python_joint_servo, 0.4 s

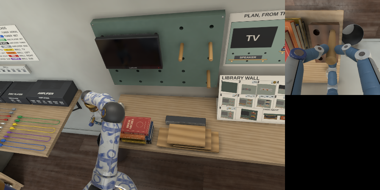R joints 15 48 60 96 -46 64 -1, 505 204 167, 1 -1 -100, 51 86 0, 14, tips 0 -17 146, 11 7 146, -14 8 146. Torso joints 484. Base. Camera -135 -381 1186, 63 27 -73, 20 -96 -18
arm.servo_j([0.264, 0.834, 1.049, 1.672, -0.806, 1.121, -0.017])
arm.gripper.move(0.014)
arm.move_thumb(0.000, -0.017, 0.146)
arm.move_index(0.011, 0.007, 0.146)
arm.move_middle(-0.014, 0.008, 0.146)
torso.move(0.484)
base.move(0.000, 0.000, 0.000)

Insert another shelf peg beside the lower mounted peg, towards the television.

arm.servo_j([0.265, 0.832, 1.051, 1.670, -0.803, 1.124, -0.019])
arm.gripper.move(0.000)
arm.move_thumb(0.000, 0.002, 0.135)
arm.move_index(-0.012, -0.007, 0.130)
arm.move_middle(0.009, -0.005, 0.130)
